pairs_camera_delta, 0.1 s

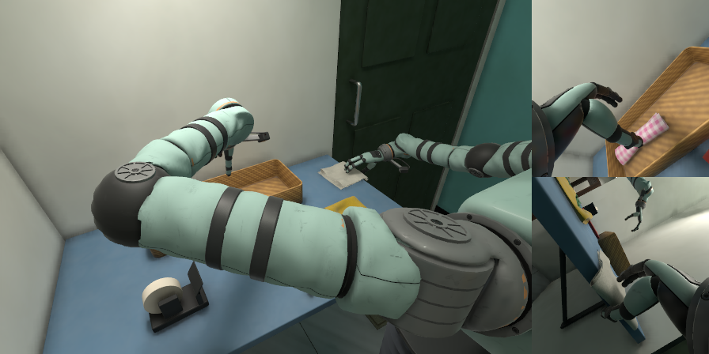R 324 -17 1033, -57 64 52, -80 -27 -54, 52, tips 12 7 105, 18 72 105, 3 72 105. L -112 -38 734, -7 76 65, 43 61 -66, 68, tips 13 1 105, 18 -80 105, 3 -80 105. Base. Camera 1370, -8 -83 -56

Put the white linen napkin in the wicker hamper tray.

R: position x=-2 y=-3 z=-3 rotation rx=+0.0 ry=-0.1 rz=+0.0 grip=+1 thumb thumb_x=+0 thumb_y=+0 thumb_z=+0 index index_x=+0 index_y=+0 index_z=+0 middle middle_x=+0 middle_y=+0 middle_z=+0 | L: position x=+0 y=+0 z=+0 grip=+1 thumb thumb_x=+0 thumb_y=+0 thumb_z=+0 index index_x=+0 index_y=+0 index_z=+0 middle middle_x=+0 middle_y=+0 middle_z=+1 | base forward=+0 left=+0 turn_left=+0.0
